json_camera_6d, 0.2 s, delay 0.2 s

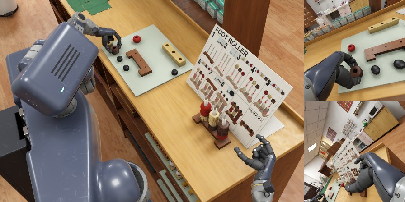R 319 142 1068, -49 -65 58, 87 -44 24, 50, tips 15 3 124, 15 91 125, 6 44 75, -10 40 66, -21 39 60. L -189 -266 1629, 27 74 61, -76 56 -34, 34, tips 15 -22 124, 24 -71 125, 6 -72 125, -10 -40 60, -21 -40 54. Base. Camera 1972, -10 -62 -78
{"right": {"position": [0.319, 0.142, 1.068], "rotation": [-0.099, -0.623, -0.776, 0.867, -0.437, 0.241], "gripper": 0.050, "thumb": [0.015, 0.003, 0.124], "index": [0.015, 0.091, 0.125], "middle": [0.006, 0.044, 0.075], "ring": [-0.010, 0.040, 0.066], "little": [-0.021, 0.039, 0.060]}, "left": {"position": [-0.189, -0.266, 1.629], "rotation": [0.595, 0.374, -0.712, -0.758, 0.556, -0.342], "gripper": 0.034, "thumb": [0.015, -0.022, 0.124], "index": [0.024, -0.071, 0.125], "middle": [0.006, -0.072, 0.125], "ring": [-0.010, -0.040, 0.060], "little": [-0.021, -0.040, 0.054]}, "base": [0.000, 0.000, 0.000]}

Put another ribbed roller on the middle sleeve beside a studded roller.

{"right": {"position": [0.319, 0.142, 1.068], "rotation": [-0.098, -0.623, -0.776, 0.867, -0.437, 0.241], "gripper": 0.050, "thumb": [0.015, 0.003, 0.124], "index": [0.016, 0.091, 0.125], "middle": [0.006, 0.043, 0.075], "ring": [-0.010, 0.040, 0.067], "little": [-0.021, 0.039, 0.059]}, "left": {"position": [-0.171, -0.280, 1.568], "rotation": [0.544, 0.410, -0.732, -0.802, 0.509, -0.311], "gripper": 0.019, "thumb": [0.016, -0.035, 0.121], "index": [0.023, -0.064, 0.123], "middle": [0.006, -0.065, 0.123], "ring": [-0.010, -0.041, 0.057], "little": [-0.021, -0.040, 0.051]}, "base": [0.000, 0.000, 0.000]}
